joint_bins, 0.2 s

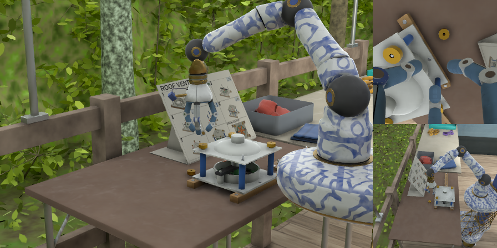R joints -121 -50 -122 95 -45 66 96, 512 -163 165, -5 2 -100, 13 -99 -3, 40, tips 0 -28 147, 24 14 146, -24 14 147. Torso joints 580. Base. Camera 44 1471 665, 29 -92 -27, -95 -30 0

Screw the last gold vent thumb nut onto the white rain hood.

114 105 119 113 114 125 111 72 128 128 128 128 128 128 128 128 128 128 128 128 128
